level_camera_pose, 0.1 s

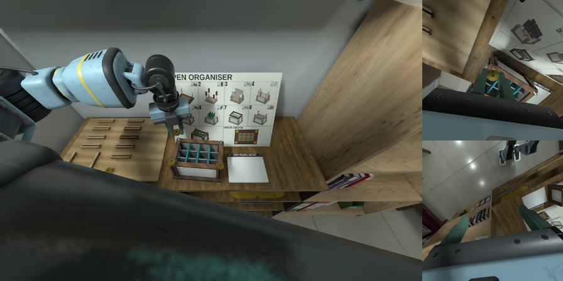R 366 183 56, 0 100 0, -97 0 26, 110. L -122 392 331, 0 100 0, 96 0 26, 24. Base. Head 15 53. Camera 542, 0 80 60, 100 0 0
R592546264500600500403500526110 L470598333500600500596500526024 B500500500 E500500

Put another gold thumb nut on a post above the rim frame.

L470601332500600500596500526001
